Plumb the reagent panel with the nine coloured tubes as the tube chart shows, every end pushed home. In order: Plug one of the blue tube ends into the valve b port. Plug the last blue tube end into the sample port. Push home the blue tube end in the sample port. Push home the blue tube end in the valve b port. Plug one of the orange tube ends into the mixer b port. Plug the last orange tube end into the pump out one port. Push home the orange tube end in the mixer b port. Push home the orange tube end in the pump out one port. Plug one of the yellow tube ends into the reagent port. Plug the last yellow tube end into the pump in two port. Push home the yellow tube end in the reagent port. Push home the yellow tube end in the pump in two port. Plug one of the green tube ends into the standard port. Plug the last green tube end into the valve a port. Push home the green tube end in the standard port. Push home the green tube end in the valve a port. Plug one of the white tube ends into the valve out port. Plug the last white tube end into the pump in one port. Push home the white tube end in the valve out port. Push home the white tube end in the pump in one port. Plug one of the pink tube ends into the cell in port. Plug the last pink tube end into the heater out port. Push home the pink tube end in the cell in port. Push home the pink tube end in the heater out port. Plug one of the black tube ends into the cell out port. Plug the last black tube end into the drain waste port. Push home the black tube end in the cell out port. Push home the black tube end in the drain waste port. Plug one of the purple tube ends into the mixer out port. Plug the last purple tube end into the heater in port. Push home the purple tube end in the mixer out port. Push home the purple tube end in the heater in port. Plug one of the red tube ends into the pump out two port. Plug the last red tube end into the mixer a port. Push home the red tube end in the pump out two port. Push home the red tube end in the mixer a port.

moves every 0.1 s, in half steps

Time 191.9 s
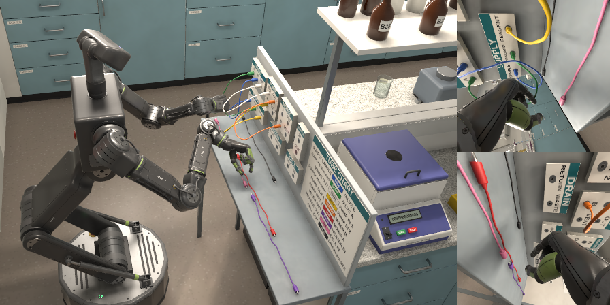C541 R545820594533559426594488532010t515529624i515564626m507544574r490540566l478539559e489817553 L515820696481560578403502475012t515472624i515434625m506456574r490460566l478461560e444828683

hold
hold
R497498499
hold
L498498501
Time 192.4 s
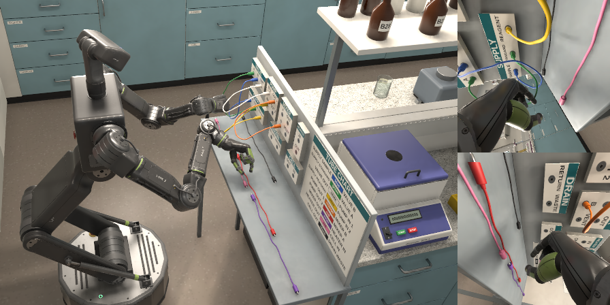C541 R545819594533559426594487532010t515529624i515564626m507544574r490540566l478539559e489817553 L515820696481560578403502475012t515472624i515434625m506456574r490460566l478461560e444828683

L499498503
hold
L498498501
hold
hold
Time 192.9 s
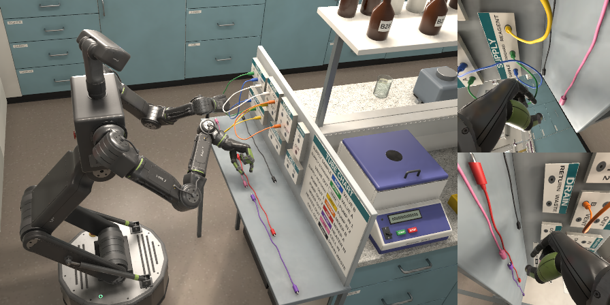C541 R545819594533559427594487532010t515529624i515564626m507544574r490540566l478539559e489817553 L515820696481560578403502475012t515472624i515434625m506456574r490460566l478461560e444828683

R497526502 L499520498
R496556505 L499544496
R496568505498500501500 L499556496498500501500
R497562502499500503500 L499556496
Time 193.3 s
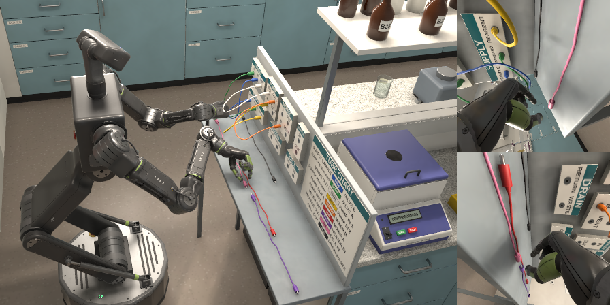C541 R545831595533559426594488532010t515529624i515564626m507544574r490540566l478539559e485821553 L515829695481560578403501475012t515472624i515434625m506456574r490460566l478461560e441830682

R497544502499500503500 L499548496
R496526501499502503500 L499536498
R494514499496508512500 L497520499
R496506498495514518500 L498512501
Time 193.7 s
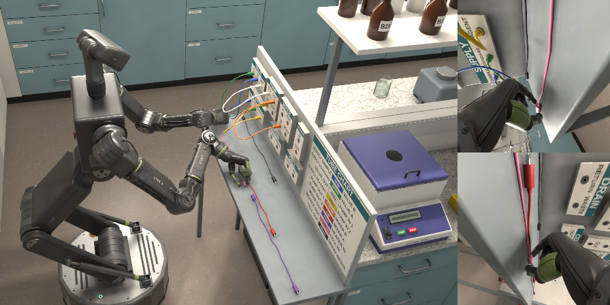C541 R544837595526559424596495529010t515529624i515564626m507544574r490540566l478539559e483823555 L515836695481560578403501475012t515472624i515434625m506456574r490460566l478461560e437833681

R498500501496510512500
L498500501
hold
hold
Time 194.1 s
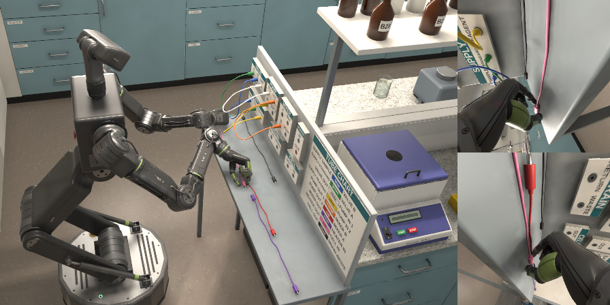C541 R544837595521559422597499526010t515529624i515564626m507544574r490540566l478539559e484822557 L515837695481560578403501475012t515472624i515434625m506456574r490460566l478461560e437833681

hold
hold
L499496498
hold
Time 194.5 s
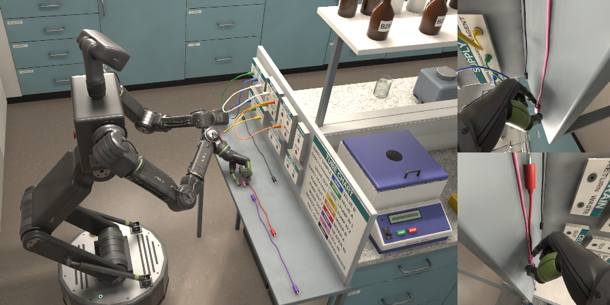C541 R544837595521559422597499526010t515529624i515564626m507544574r490540566l478539559e484822557 L515837695481560578403501475012t515472624i515434625m506456574r490460566l478461560e437833681

hold
L497498499
hold
Rt500504500i501494500 Lt500495500i500504500
R500498500500498500500
R503498501500496500500t500504500 Li500504500
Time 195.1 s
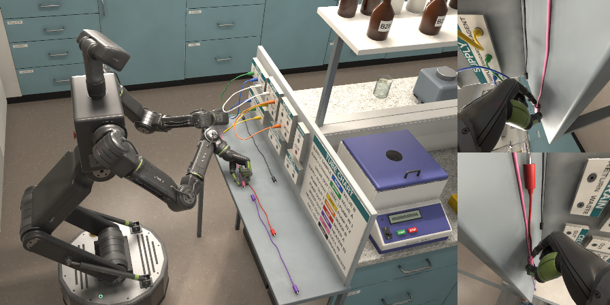C541 R544837595522559422597499526005t515532624i516560626m507544574r490540566l478539559e484822557 L515837695481560578403501475007t515469624i515437625m506456574r490460566l478461560e437833681

Rt500504500i500494500 Lt500496500i500505500
Rt500501500i500497499 Lt500496500
Rt501506498i501493497m500500499r500500499l501500499 Lt500496500i501505500
Rt501511496i502489495m500500497r500500497l501500497 Lt500498499i500503499
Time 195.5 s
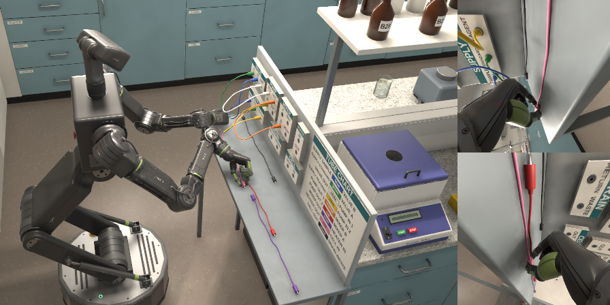C541 R544837595523559423596499527004t515532625i516558625m507544574r490540566l479539559e484822557 L515837695481560578403501475003t515466625i516440626m506456574r490460566l478461560e437833681

Rt501513496i502488496 Lt500493498i501508498m500500499r500499499l501500499
Rm500500497r500500497 Lt501488496i502513496m500500497r500500497l501500497
Rm500500497r500500497l501501497 Lt501486496i502513496
Rm500500497 Li502513495m500500497r500500497
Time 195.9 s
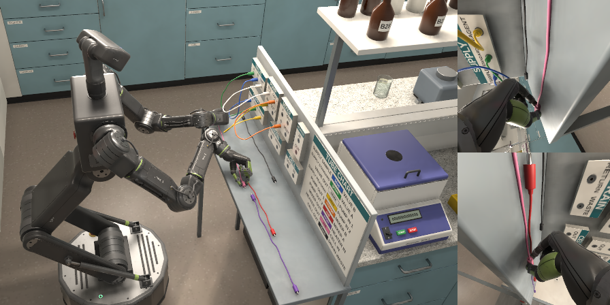C541 R544837595523559423596499527002t515533624i516557625m507544570r490540562l479539556e484822557 L515837695481560578403501475001t515465624i516442626m506456572r490460564l479460557e437833681

Rm500500497r500500497 Lm500500497r500500497l501500498
Rm500500497r500500497l500500498 L497496499501502502500i502513495m500500497l501500498
R497492499500498500500 L493484497501508502500m500500497r500500497l500500498
R493482500500494500500m500500497r500501497l500500498 L491468494500516500500t502486496m500500497r500500497l500500498
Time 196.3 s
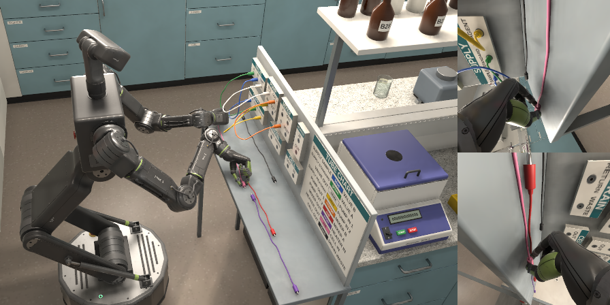C541 R544837595523559423596499528002t515533624i516557625m507544567r490540559l479540553e484822557 L515835695482559578403501478001t515465624i516442625m506456569r490461561l479460555e437833682

R487468499500484500500 L483452490499530498500m500500497l500500498e484498533
R483460500500474500500m500500497l500501499 L478444489500540500500m500500497r500499497l500499498
R480458499500470500500e506488459 L483462492500528500500
R482462498500472500500m500501498r499501499 L493486497i502514495m500500497l500499498
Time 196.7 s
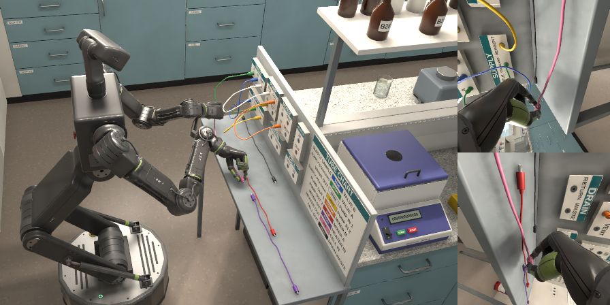C541 R542829596535559428590499543002t515533624i516557625m507544564r490541557l479540552e485820550 L512826693500560580400501500001t515465625i516442625m507456565r490460558l478460553e433833688

R489476498500482500500
Rr499502499l500501499 L501498497m500499498r500498499l500499499
L499498498500500500500
hold
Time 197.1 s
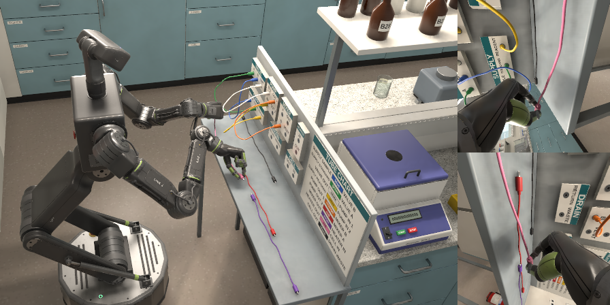C541 R541827595541559431586499551003t515533624i516557625m507545563r490543556l478542551e485820547 L513826693500560580400501500001t515465625i516442625m507455563r490458556l478458551e433833688

hold
hold
hold
R487468502500494500500 L489486491500506500500
R475438505500486500500 L478472481499514503500
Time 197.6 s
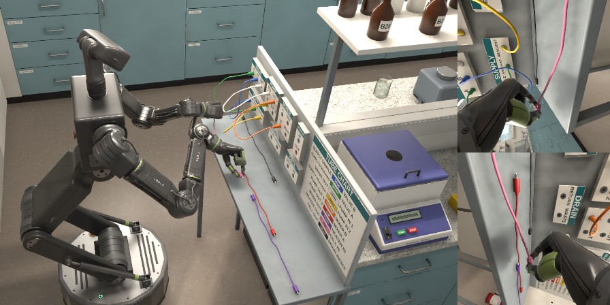C541 R539822596543559432585499553003t515533624i516557625m507545563r490543556l478542551e486819547 L511824691503560580400501503001t515465625i516442625m507455563r490458556l478458551e432833689

R465420509498478501500 L471458472499522503500
R460422516497470502500 L471446464501528502500
R458436524498458501500 L475430457501538502500
R458454531501448502500 L482418452499546503500
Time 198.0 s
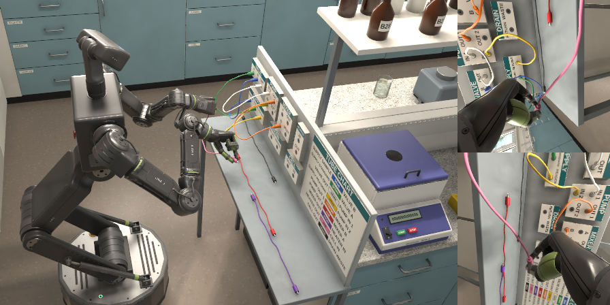C541 R532808601559559445568501574003t515533624i516557625m507545563r490543556l478542551e489815546 L507812683521560577404499527001t515465625i516442625m507455563r490458556l478458551e433832690

R461466534501444502500 L485410447498552501500
R461472534500442500500e501488463 L489408445500554500500
R465476531500448500500 L490420454500548500500e547460509
R474480525500458500500 L492436464500538500500e539454524
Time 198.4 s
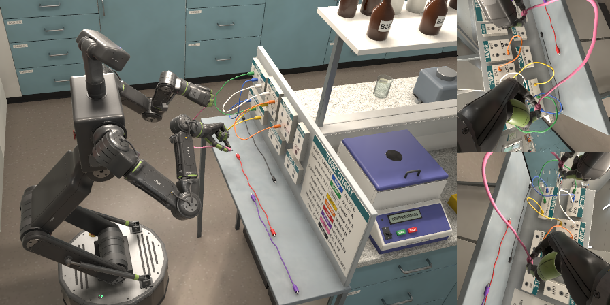C541 R525802609575560472534501594003t515533624i516557625m507545563r490543556l478542551e489813540 L506794672548560564420499560001t515465625i516442625m507455563r490458556l478458551e443825692

R484488516500476500500 L495462482500522500500e523466523
R493496505501492502500 L497486495
hold
R499498498500500500500
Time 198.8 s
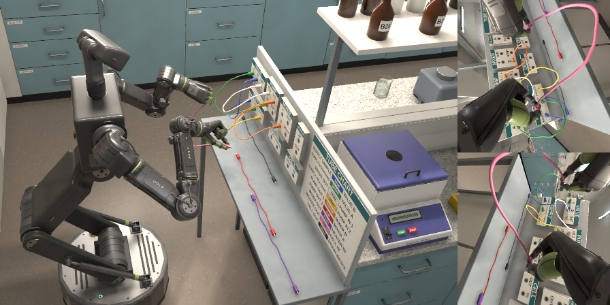C541 R524802611577560478527501596003t515533624i516557625m507545563r490543556l478542551e489812538 L506791670552560561424499565001t515465625i516442625m507455563r490458556l478458551e446821694

hold
hold
B500494500
B500484500
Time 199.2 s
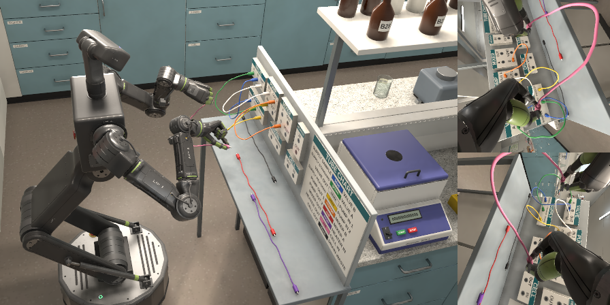C541 R524802610577560478527502596003t515533624i516557625m507545563r490543556l478542551e489812537 L506791670552561561424499565001t515465625i516442625m507455563r490458556l478458551e446821694

B501472500
B501462499
B501453499
B501446499
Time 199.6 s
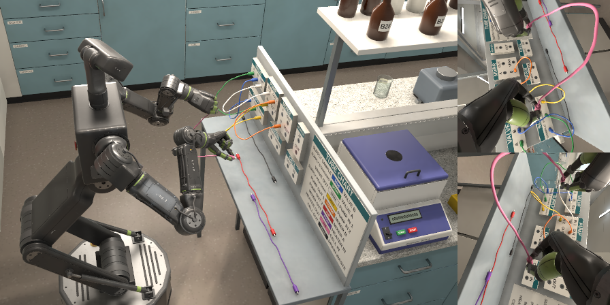C541 R529802592577560478527501596003t515533624i516557625m507545563r490543556l478542551e494812521 L512791652552560561424499565001t515465625i516442625m507455563r490458556l478458551e451820679

B502441499
R498498501 B502439499
B502439499
B501442499
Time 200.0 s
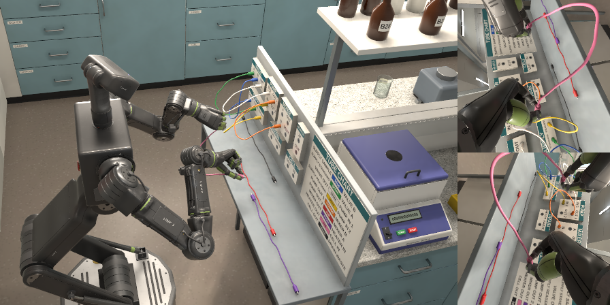C541 R538802567577560477527501596003t515533624i516557625m507545563r490543556l478542551e502812497 L520791627552560561424499566001t515465625i516442625m507455563r490458556l478458551e459821654

B501446499
B501453499
B501461499
B501472500
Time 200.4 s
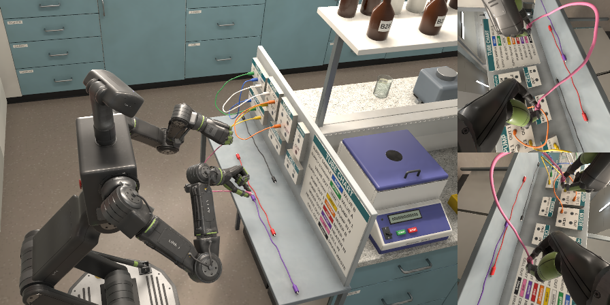C541 R543802547577560477528501596003t515533624i516557625m507545563r490543556l478542551e508812477 L526791607552560561425499566001t515465625i516442625m507455563r490458556l478458551e465821634

B501483500
hold
hold
hold
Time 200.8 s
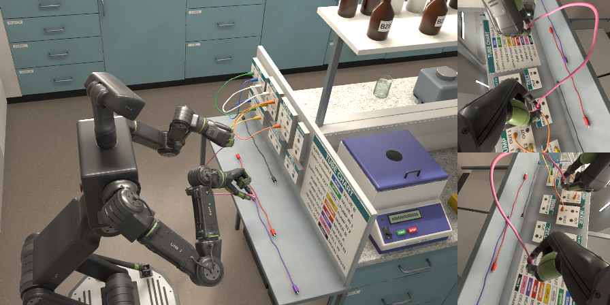C541 R544802546577560477527501596003t515533624i516557625m507545563r490543556l478542551e509812473 L527791606552560561425499566001t515465625i516442625m507455563r490458556l478458551e466821630

hold
hold
hold
hold
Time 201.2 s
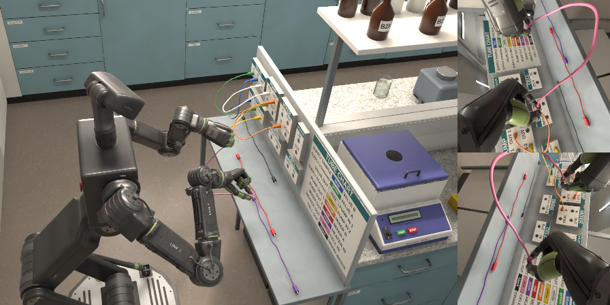C541 R544802545577560477528501596003t515533624i516557625m507545563r490543556l478542551e509812473 L527791605552560561425499566001t515465625i516442625m507455563r490458556l478458551e467821630

hold
R496500505500498500500t502513496i502490496 L499496498500502500500
R491508526500486500500 L505488482500514500500
R488518550500470500500 L511480463500528500500
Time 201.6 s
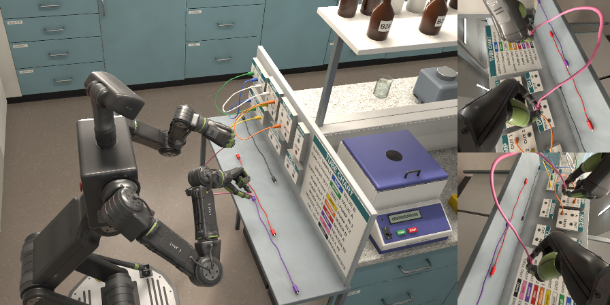C541 R543803549578560483521501598003t515534624i516557625m507545563r490543556l478542551e509813473 L528790603556560557429499571001t515465625i516442625m507455563r490458556l478458551e468820629

R487528572500456500500 L519474450498540501500e517476510
R491532582500452500500 L528472445498548501500e519470516
R510528578500456500500 L537474458498544501500e517476510
R536520567501464502500 L548482474497536502500
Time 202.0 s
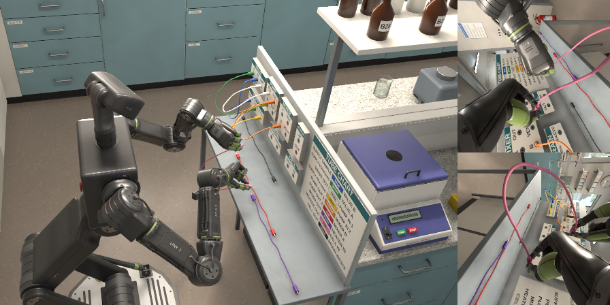C541 R544810567579560508489502599002t515534624i516557625m507545563r490543556l478542551e508814474 L536785592570561536455499589001t515465625i516442625m507455563r490458556l478458551e472815631

R568508553501474502500 L562490494497526502500
R588502544501482502500 L569496509497518502500
R599498539501486502500 L575496517498514501500
R600496536501488502500 L574498520498512501500
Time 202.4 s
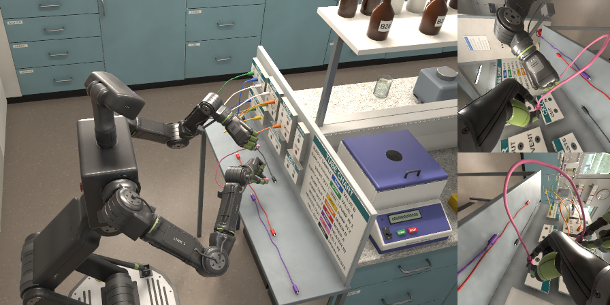C541 R564811576576562518476502597002t515534624i516557625m507545563r490543556l478542551e513808479 L552784593573564526467499594001t515465625i516442625m507455563r490458556l478458551e475810631

R589496531500492500500 L571498519498508501500
R576496526500496500500 L566498518
R557494519 L551496514499502498500e511472512
R537494511 L534496511e506476515
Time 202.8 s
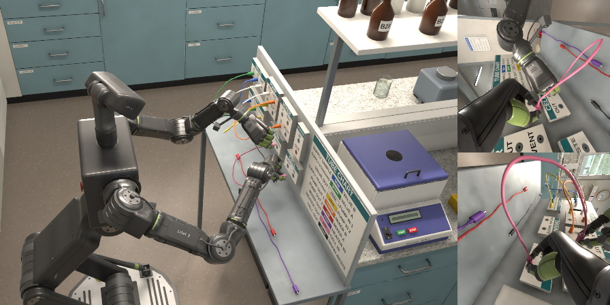C541 R579811581575563520474502596002t515534624i516557625m507545563r490543556l478542551e517802487 L565785597573564523470500595001t515465625i516442625m507455563r490458556l478458551e478805632

R516496506 L515496507
hold
hold
hold
R499498498
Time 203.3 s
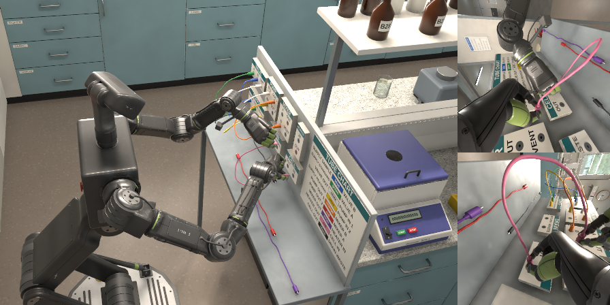C541 R580811582576562520474502596002t515534624i516557625m507545563r490543556l478542551e518802488 L566784598573564523470500595001t515465625i516442625m507455563r490458556l478458551e478803633

hold
R501498497501502497500
R505500497501506494500
R505500497502506496500
R504498499
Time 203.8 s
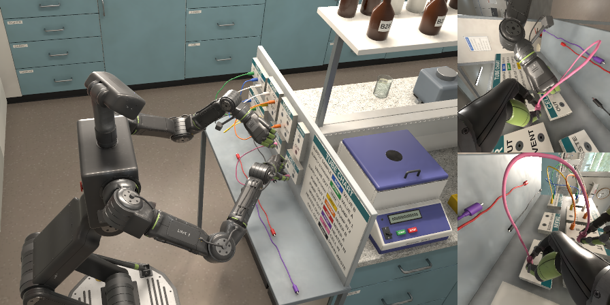C541 R581812581578560518476501597002t515534624i516557625m507545563r490543556l478542551e517803488 L566784598573564523470500595001t515465625i516442625m507455563r490458556l478458551e478803633

R506496501
R507496503
R506498501500498500500
R507498500500494500500
